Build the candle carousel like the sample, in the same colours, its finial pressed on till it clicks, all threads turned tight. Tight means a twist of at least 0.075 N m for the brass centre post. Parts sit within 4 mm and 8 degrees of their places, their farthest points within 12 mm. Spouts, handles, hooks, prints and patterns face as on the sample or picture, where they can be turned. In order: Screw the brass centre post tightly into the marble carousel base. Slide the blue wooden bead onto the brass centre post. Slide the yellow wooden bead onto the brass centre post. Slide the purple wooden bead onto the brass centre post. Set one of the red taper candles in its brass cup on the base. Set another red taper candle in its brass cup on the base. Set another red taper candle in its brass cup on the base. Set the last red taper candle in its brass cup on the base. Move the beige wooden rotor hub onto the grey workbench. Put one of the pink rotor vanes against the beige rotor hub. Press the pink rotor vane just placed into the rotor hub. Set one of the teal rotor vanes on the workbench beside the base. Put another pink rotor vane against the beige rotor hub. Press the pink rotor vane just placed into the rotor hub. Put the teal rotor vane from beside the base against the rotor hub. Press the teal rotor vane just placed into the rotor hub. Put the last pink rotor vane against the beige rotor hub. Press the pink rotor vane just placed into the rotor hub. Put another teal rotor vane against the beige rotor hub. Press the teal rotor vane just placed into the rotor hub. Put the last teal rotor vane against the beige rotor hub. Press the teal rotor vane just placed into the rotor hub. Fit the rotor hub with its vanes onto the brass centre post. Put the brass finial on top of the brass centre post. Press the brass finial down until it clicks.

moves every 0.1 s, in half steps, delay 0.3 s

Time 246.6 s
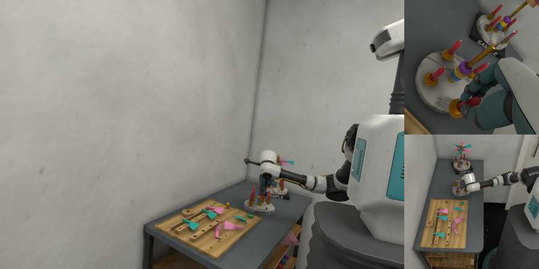C506 R593601550503600501536498593003t515537624i524553625m505558625r490543556l478541551e656572497

R512512514500510500500t498507497m500492496
R505508504t498505499m501494498
Ri500501500
R499498498m500494497
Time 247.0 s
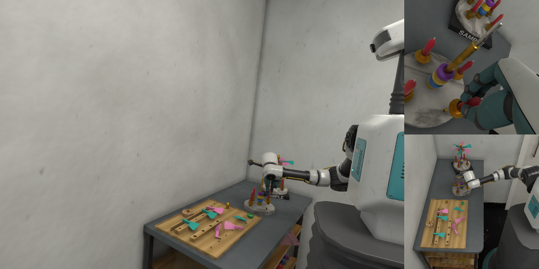C506 R602605556503600501551497586003t515537624i524553625m505558625r490543556l478541551e663563503

Rt499506498
hold
Rt500507498i499498500r500500501
Rt500504499i499499500m500496499r500499501l501500501
